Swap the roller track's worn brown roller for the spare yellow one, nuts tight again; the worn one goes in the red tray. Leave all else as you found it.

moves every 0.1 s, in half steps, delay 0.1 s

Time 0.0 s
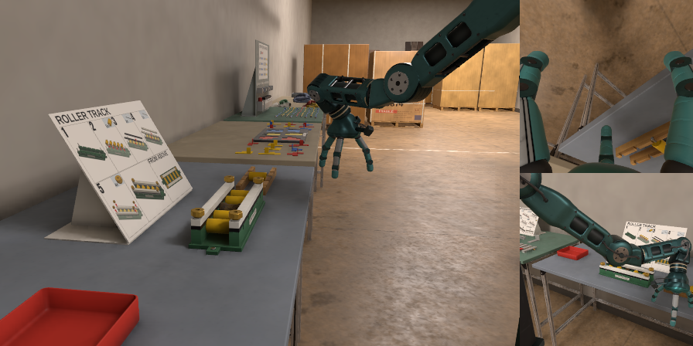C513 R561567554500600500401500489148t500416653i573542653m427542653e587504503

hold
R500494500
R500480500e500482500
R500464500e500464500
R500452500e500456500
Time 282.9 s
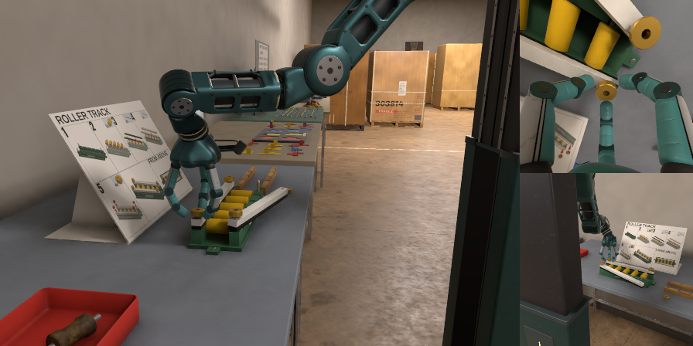C513 R470565450501600499492500400038t500473652i524514652m477514652e529497452

R502500500500390502500
R502500500500390502500
R502500500500390500500
R502500502500390500500
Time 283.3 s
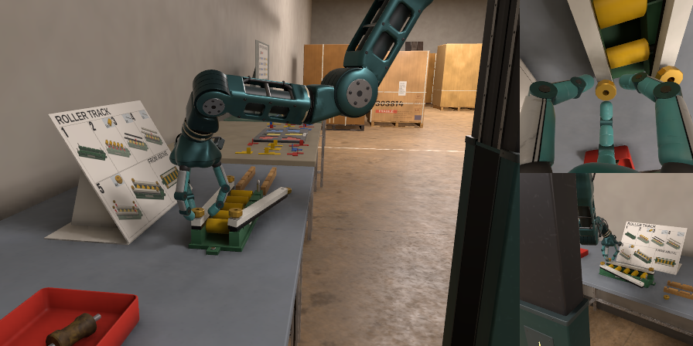C513 R470565450501600500567500426038t500473652i524514652m477514652e543507456

R500502502498390500500
R500502502498402502500
R498500500498440504500
R500500500
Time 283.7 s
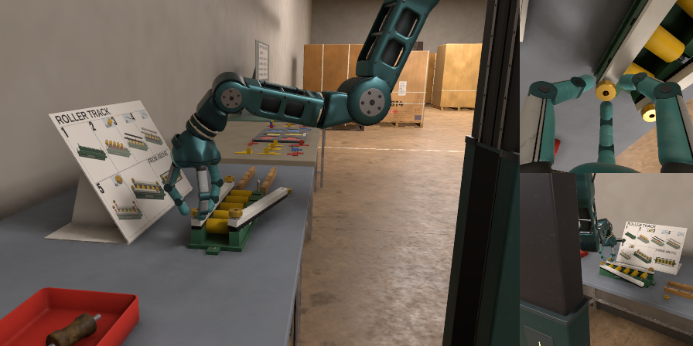C513 R470565450500600500600500491038t500473652i524514652m477514652e551512461

R500500500500498500500
hold
hold
Rt500503500i498499500m502499500
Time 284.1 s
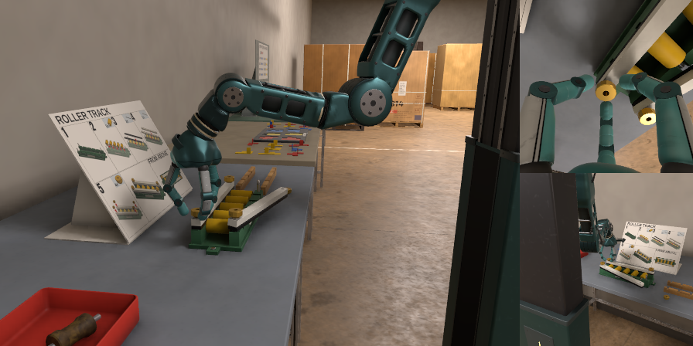C513 R470565450500600500600500494038t500473652i524514652m477514652e552512462

Rt500504500i496498500m503498500
Rt500504500
Rt500504500i496498500m503498500
Rt500504500i496498500m503498500
Rm503498500
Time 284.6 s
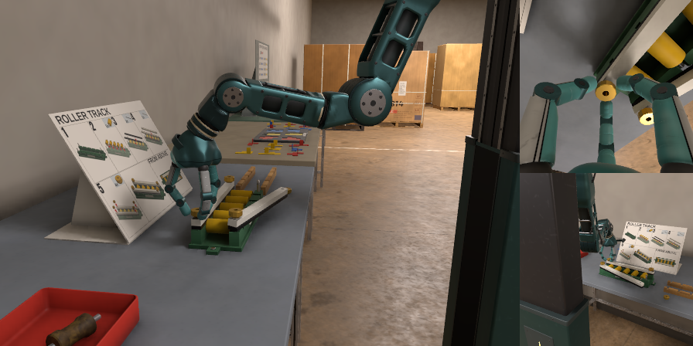C513 R470565451500600500600500494029t500478652i520512652m480512652e552512462

Rt500501499i498499499m502499499
Rt500507497i491495495m508495496
Rt500509496i489494494m510494495
Rt500511495i487493493m512493494
R500498500500510500500t500511495i486492493m513492493
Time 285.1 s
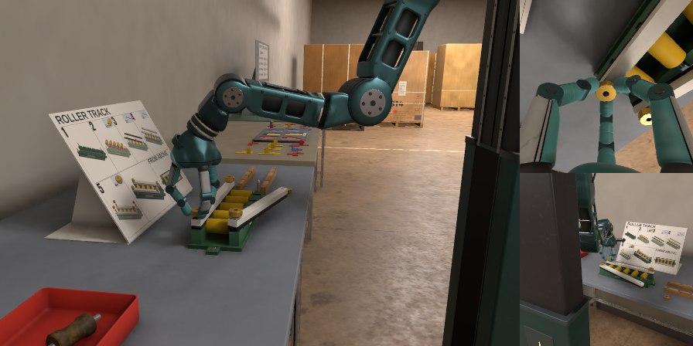C513 R470565451500600500600500494022t500481652i517510651m483510651e552512462

R502498500500548500500
R502498498500586500500
R500498498500606500500t500512494i486492492m514492492
R500498498500612500500t500514493i484490490m516490490
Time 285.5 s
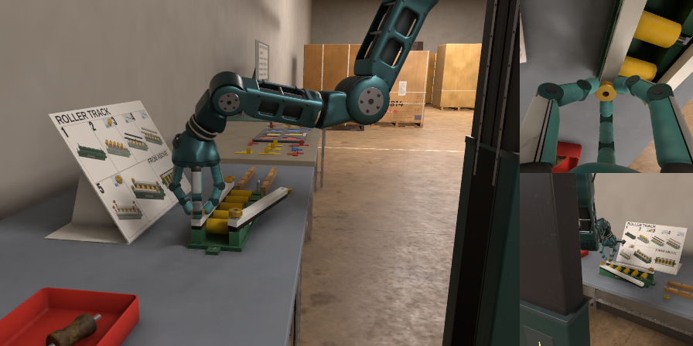C513 R470565451500600500588500453021t500481651i516509651m483510651e550511460

R500498498500614500500t500516492i481489489m519489489
R500498498502614498500t500516492i480488488m520488488
R500498500502614498500i481489488m519488488
R500498500500612498500
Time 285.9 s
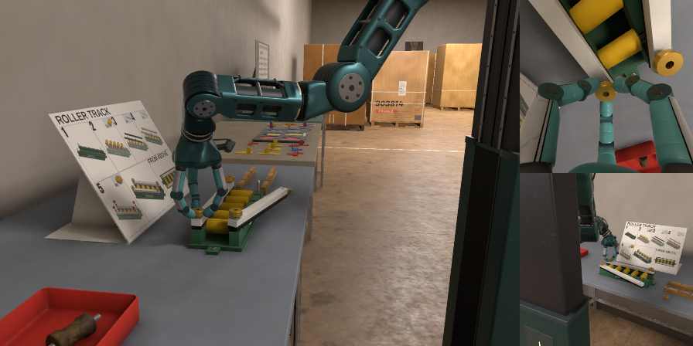C513 R470565450500600500524500403021t500481651i516509651m484509651e539505454

R500498500500612500500
R498496500500614500500
R498496500498614498500
R500496502498614498500
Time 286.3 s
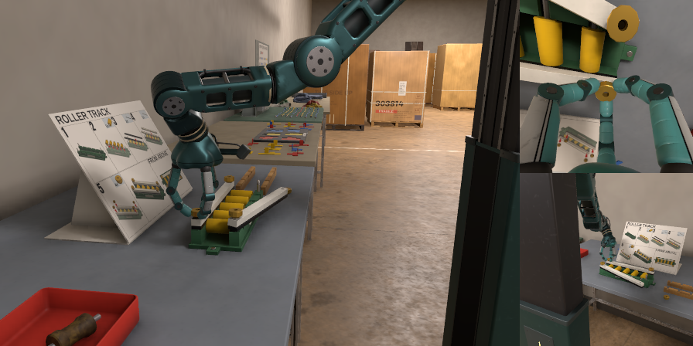C513 R470565450499600500444500417020t500481651i516509651m484510651e524493452

R500496502498614498500
R500496502498614500500
R500496502498614500500
R500496502498614500500
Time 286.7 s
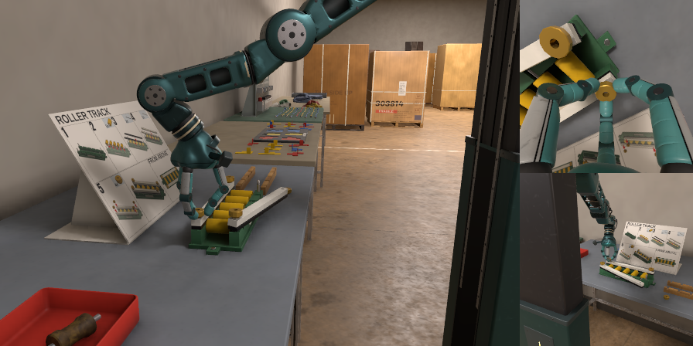C513 R470565450499600501401499486020t500481651i516509651m484510651e513482456

R500496502498614500500
R502496502496614500500
R502498502496614500500
R502496502498606500500
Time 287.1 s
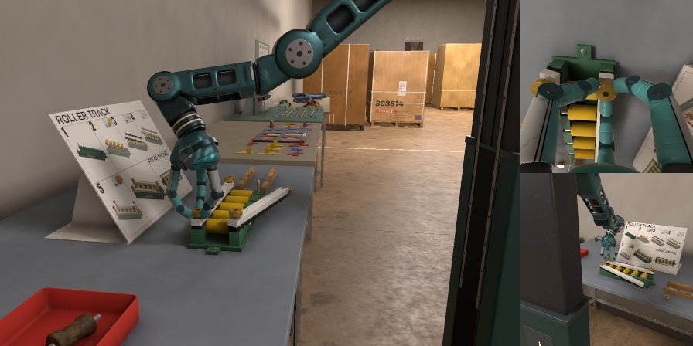C513 R469565450500600501423499564021t500481651i516509651m484509651e519489463

R504496502498568500500
R504496500
hold
R502496498498502502500
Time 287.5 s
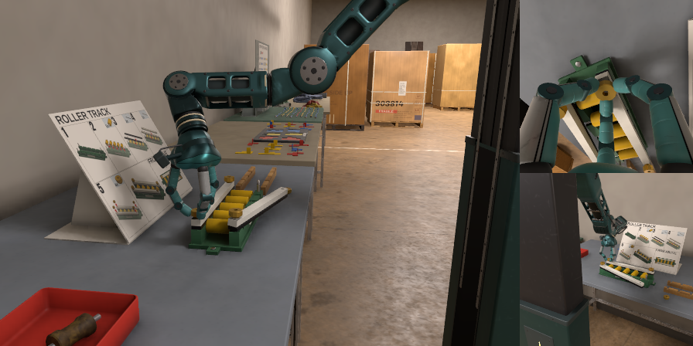C513 R469565451501600501454500589020t500481651i516509651m484509651e526497467

hold
hold
R502496500500498500500t500513494i485491492m514491492
R502496500500492500500t500504498i495497498m505497498
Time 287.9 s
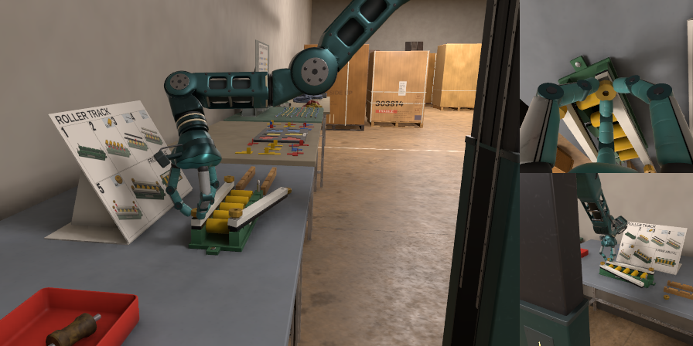C513 R469565451500600500454500589020t500481651i516509651m484509651e527497467

R502496498498484500500t500499500i501500500m499500500
R502496498498472500500t500499500m499501500
R502498500500444500500t500499500i501501500m499501500
R500500500500416500500t500498499i501501499m498501499
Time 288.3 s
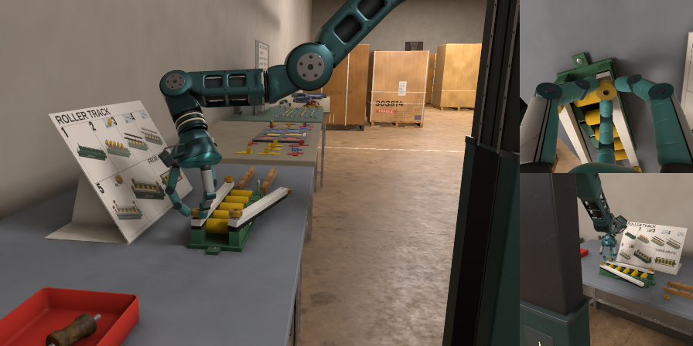C513 R470565451500600500439500579025t500479652i519511652m483510651e525495466

R500500498500402498500t500494500i504502499m495503500
R498498498500400498500t500492500i507504500m493504501
R500498498500400500500t500494501i506503501
R500498498500400500500m496502501
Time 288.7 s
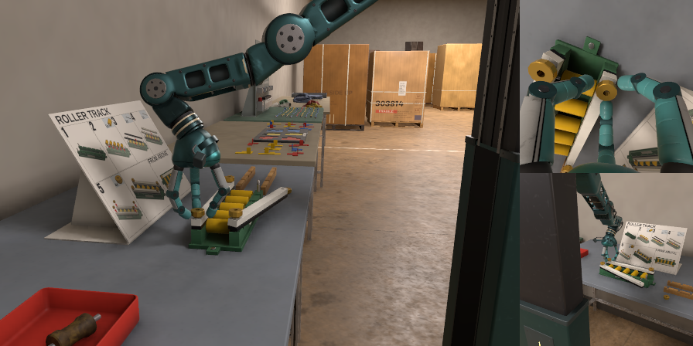C513 R469565451500600500402500520037t500472652i523514651m477513651e514483461

R502498498500400500500t500499501m497502501
R500496498500400500500
R502500500500400498500
R500500500500400500500
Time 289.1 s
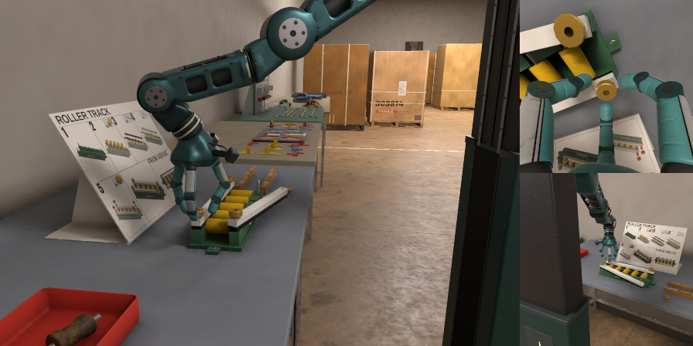C513 R469565450500600499414500448043t500470653i525515652m474515652e513481454

R502502500500400502500
R504500500502408502500i501501501
R502488500502442500500
R502480502
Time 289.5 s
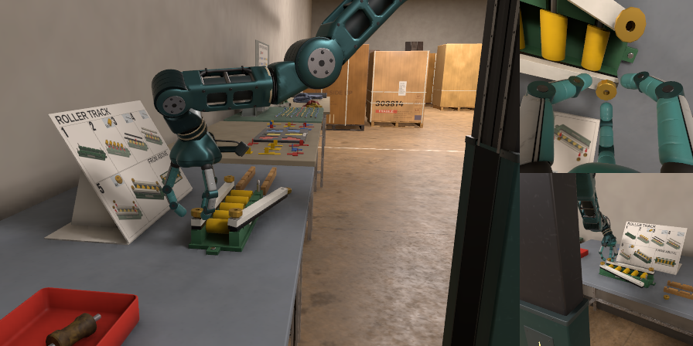C513 R470564450500600500467500406043t500470653i526515652m474515652e525494452

R504474510
R509474526498502502500
R516482551494502502500
R525492571494502502500
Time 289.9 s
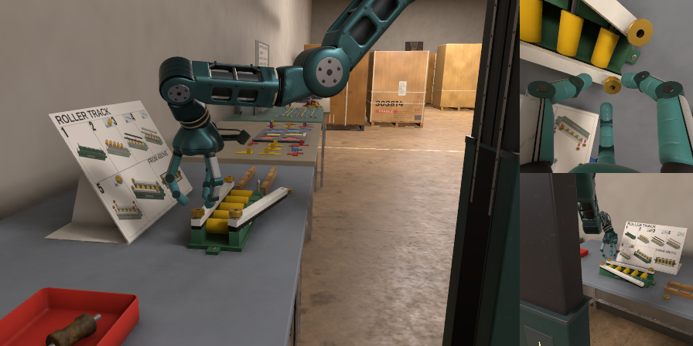C513 R471559454500600499470499405044t500470653i527515653m474515652e529498453

R532498587494502502500
R536500598492504504500
R536502604492504504500
R536502604492502504500
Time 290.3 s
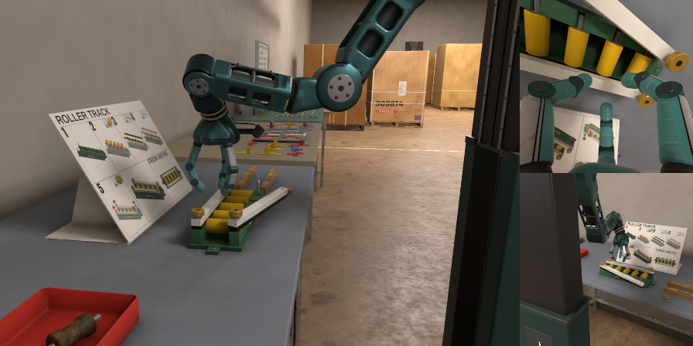C513 R478558473497600493468492406044t500470653i527515653m474515652e538505464

R534500602492502504500
R536500604494504502500
R536500604494504502500
R536500604494504504500
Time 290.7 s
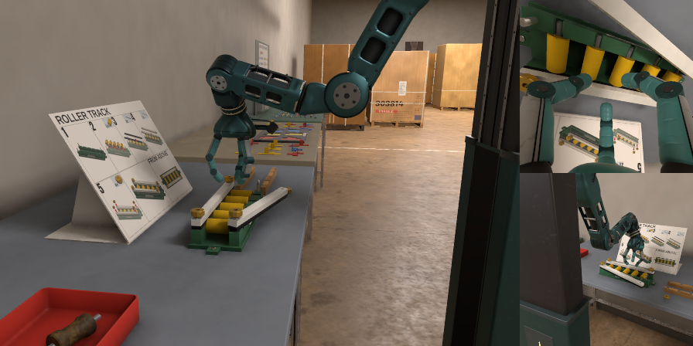C513 R485559496495599487466486407044t500470653i527515653m474515652e546509473

R536500602494504504500
R534500596494502502500
R528500585494502502500
R525500573496502502500
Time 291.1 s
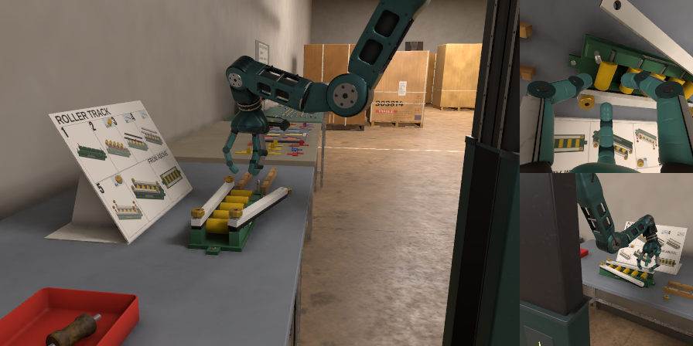C513 R493559517493598481465480409044t500470653i527515653m474515652e549510482

R520500557496502502500
R516500543
R511500530
R507500522500502500500
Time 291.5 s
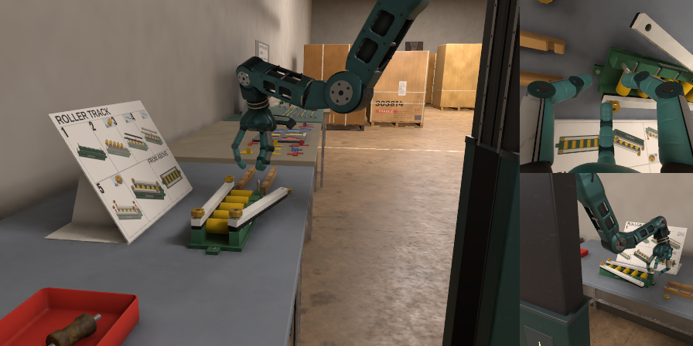C513 R497559528491597478464477410044t500470653i527515653m474515652e550509488

R503500512
hold
R500500500500500500500
hold
B499500500
B490500501
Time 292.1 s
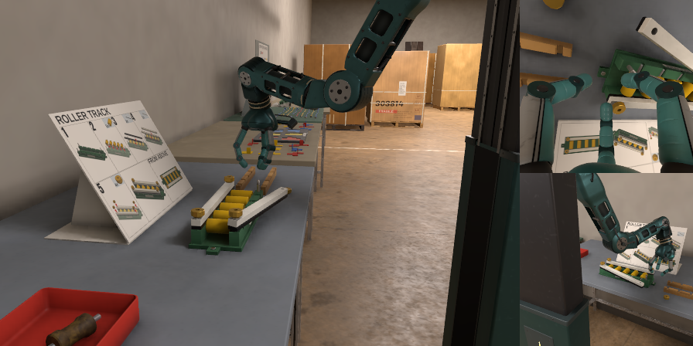C513 R497559530491597478463476410044t500470653i527515653m474515652e550508490

B475500502
B462500503
B456500503
B460500504
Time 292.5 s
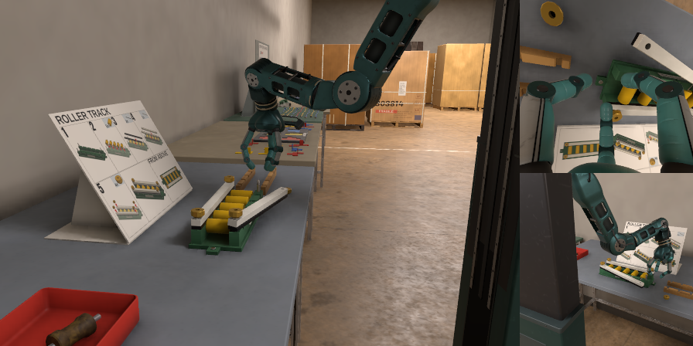C513 R505559529492597478464477410044t500470653i527515653m474515652e559508489

B472500503
hold
hold
hold
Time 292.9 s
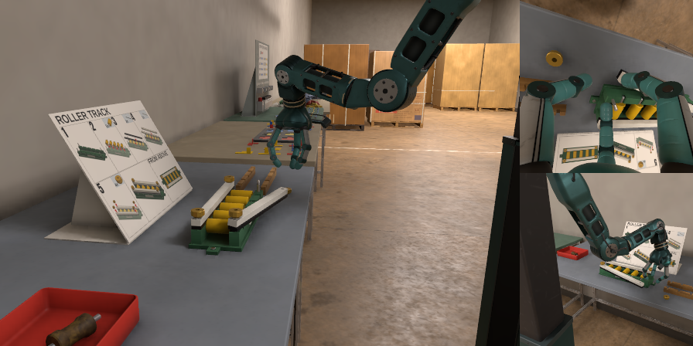C513 R520558528491597478465476410044t500470653i527515653m474515652e571508488

hold
hold
hold
hold
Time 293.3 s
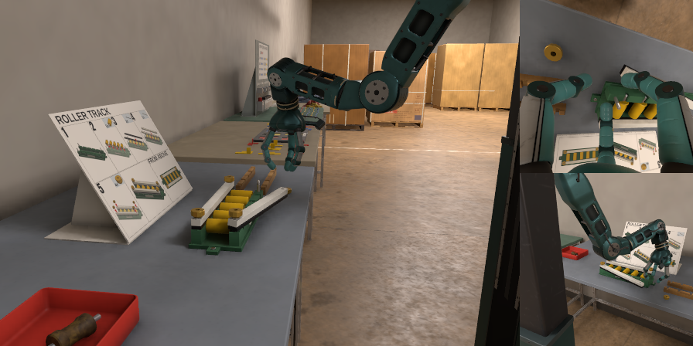C513 R517559528492597478464476410044t500470653i527515653m474515652e570508488

hold
hold
hold
R508504494t500503500i497498500m503499500
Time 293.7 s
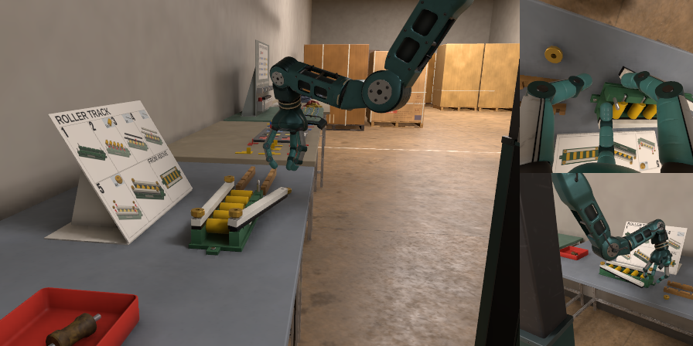C513 R517559528492597478465476410044t500470653i527515653m474515652e571508488

R515512487t500505498i493496498m506497498
R509524480t500502500i498499500m502499500
R499534478500500502500
R493546474
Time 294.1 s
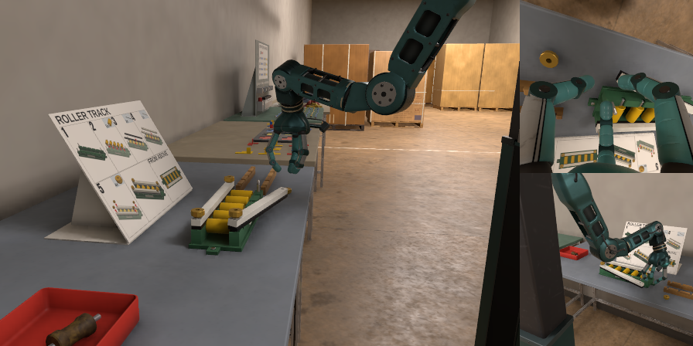C513 R519561526491597478465476410035t500474652i522513652m477513652e572509486

R489548474
R491542478
R493534482502500502500
R497526486
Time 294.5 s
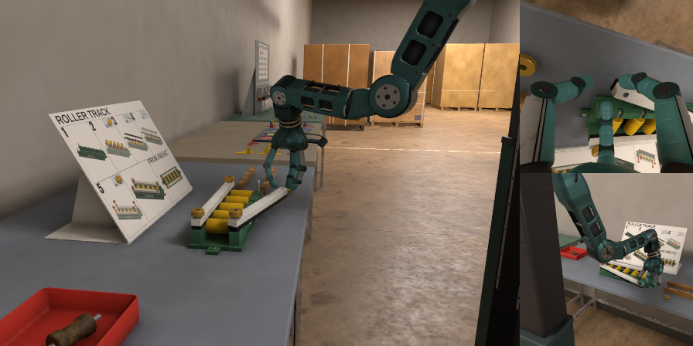C513 R517571520491597478465476410038t500473653i524514653m476514652e573510484

R497520488
hold
hold
hold
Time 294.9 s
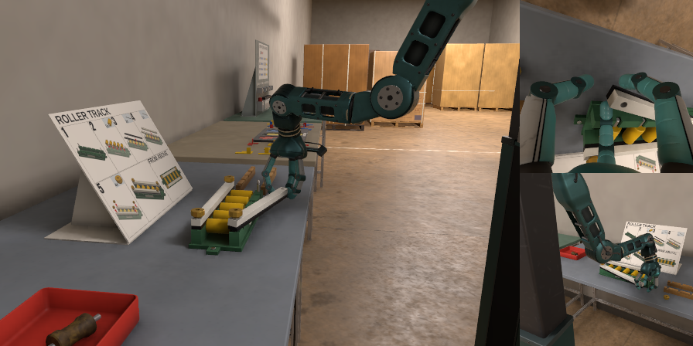C513 R516575518490597479465476409038t500473653i524514653m476514652e574511482

hold
R502500500t500503500i497498500m502499500
Rt500509500i492496500m507496500
Rt500513500i489494500m510494500
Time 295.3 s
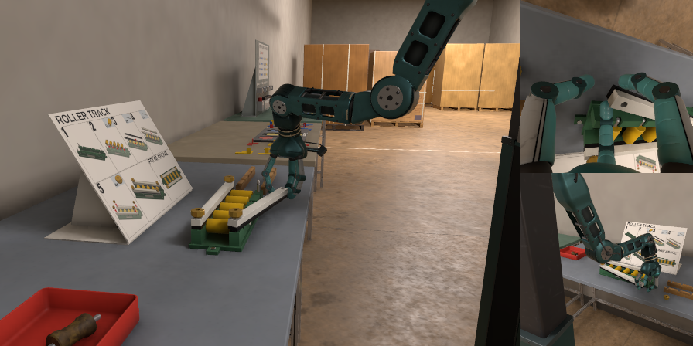C513 R517575518490597479465476409035t500475653i522513653m477513652e574511482

Rt500512500i489494500m510494500
Rt500506500i500500499m505497500
Rt500502499i494497497m504498498
Rt500506496i486492492m512493493
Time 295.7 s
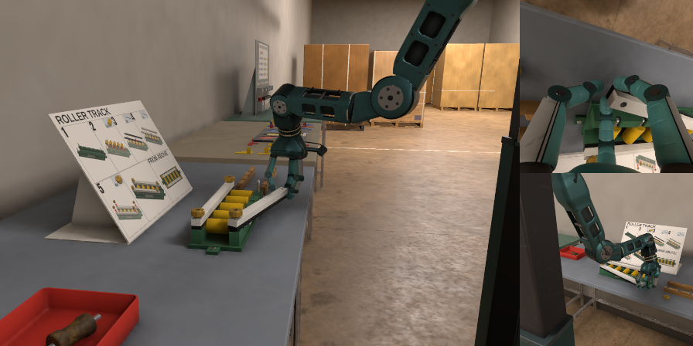C513 R517575518490597479465476409018t500487653i518510654m484509654e574511482

Rt500514491i476486486m521488486
Rt500518488i470483479m527484480
Rt500512492
Rt500505497i471483479
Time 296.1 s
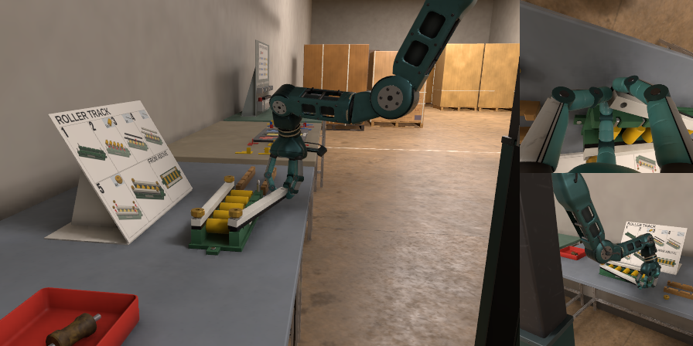C513 R516575518490597479465476409007t500501644i516509653m485508652e574511482

Rt500502499m527484480
Ri470483479
R500496502500500498500i471484480m527485481
R498490502502500496500t500502499i471484480m527485481
R498478500504500492500i471484480m527485481
R496468500507498488500m528485480
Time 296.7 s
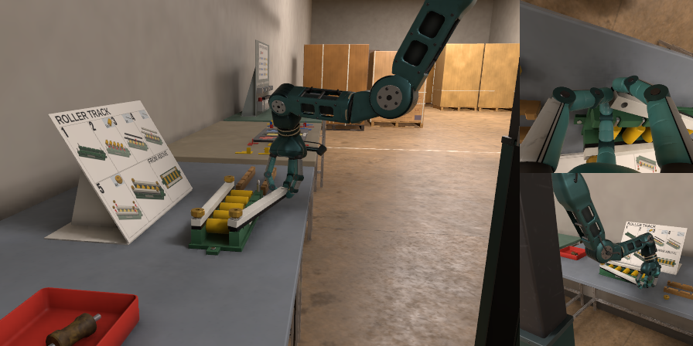C513 R516575518491597479465477409007t500501644i516509653m485508652e573511482

R490466502508496490500i471484479m528485480
R480468505508492494500i470484479m528485480
R466470509508486496500t500502499i470485479m528485480
R453474512508482498500i470485480m528486481
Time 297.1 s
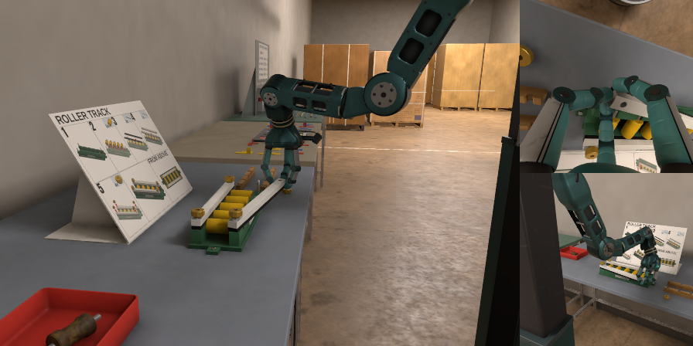C513 R514568518498599485466485407007t500500644i515509652m485508652e569509483

R456478510508484498500i470485480m528486481
R464482506506486498500i470485480m528486481
R470488507502488500500i470485479m528486480
R474494505500490502500i470485479m528486480
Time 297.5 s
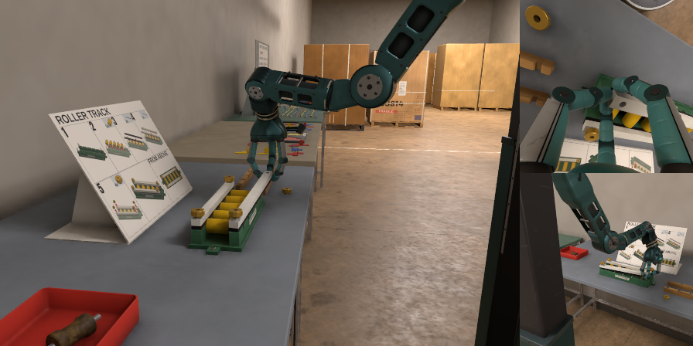C513 R505564521502599490477491403007t500500645i515509653m485509652e561505484

R478496503502492502500i470485479m528486480
R484496503502494502500i470485479m528486480
R490498502500496502500i470485479m528486480
Ri470485479m528486480
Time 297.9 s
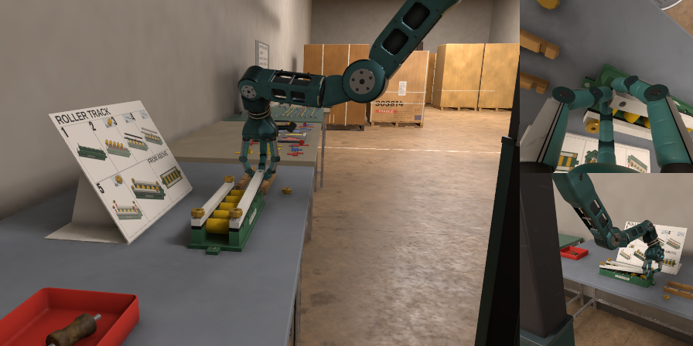C513 R501563522502600491483491402007t500499645i515509653m485508652e558502485

R500496500500498500500i470485479m529486480
R500496500i470485479m529486480
Ri470485479m529486480
Ri470485479m528486480
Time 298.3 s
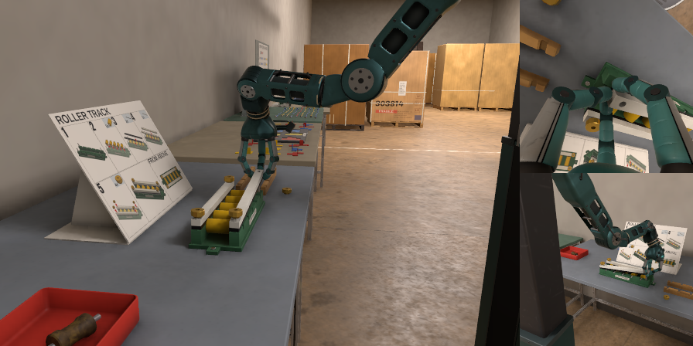C513 R500563522502600491485491402007t500499645i515509653m485508652e557502485

Ri469485479m529486480
Ri469486479m529486480
Ri469486479m529486480
Ri469486479m529486480
Ri469486479m529486480
R500496500i469486479m529486480
Ri469486479m529486480
Rt500503499i469486479m529486480
Ri469486479m529487480
R502500500498500500500i469486479m529487479
R502502500i469486479m529487479
R500504500498500502500i469486479m529487479
R498504502498500502500i469486479m529487480
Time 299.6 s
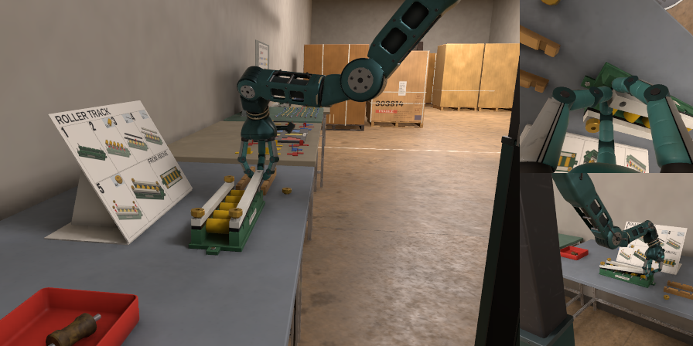C513 R500564522502599490485490402007t500499645i515509653m485508652e557502485

R500506502i469486479m529487480
R500504500498500500500i469486479m529487480
R502506500496500500500i469487479m529487480
R502506500i469487479m529487479
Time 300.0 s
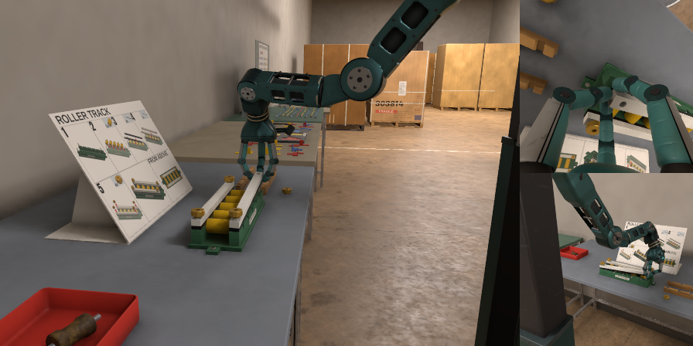C513 R500565522502599488485489402007t500500645i515509653m485508652e557502486

Ri469487479m529487479
Ri469487479m529487480
Ri469487479m529487480
Ri469487479m529487480
R502504500498500502500t500502499i469487479m529487480
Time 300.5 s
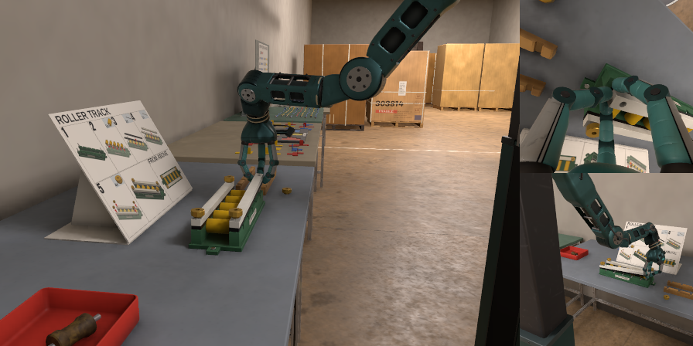C513 R500566522502599487485487402006t500500645i515509652m485508652e557501486

R502512502494500504500i469487479m529487480
R502518502492500506500i469487479m529487480
R502520502492500504500i469487479m529487480
R502518502494500502500i469487479m529487480
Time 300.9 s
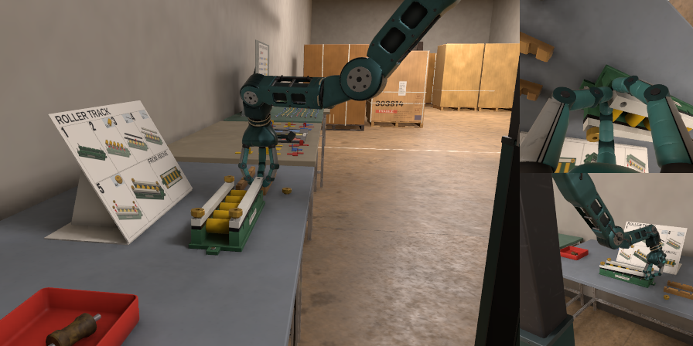C513 R500569522499598483485483403006t500500645i515509652m485508652e558501487

R502514500494500500500i469487479m529487479
R500510500i469487479m529487479
Ri469487479m530487479
Ri469487479m530487479
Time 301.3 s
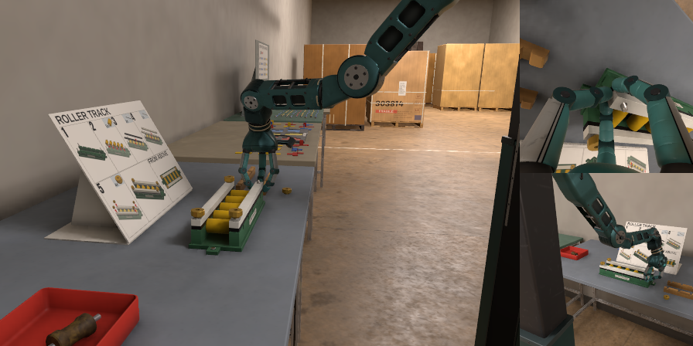C513 R500572522499598479485479403006t500500645i515509652m485508652e556500489

R502500500i469488479m530487479
Ri469488479m530487479
Rt500501499i469488479m530487479
Ri476490486m523490486
Rt500501500i491497496m509496496
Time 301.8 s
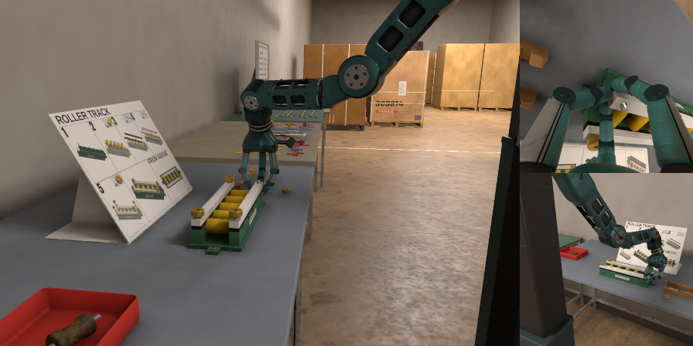C513 R500572522499598479485479403006t500500645i515509652m485508652e557500489

Rt500499500i501500500m499500500
hold
Rt500498500i501501499m499500499
Rt500497500i501501499m499501499
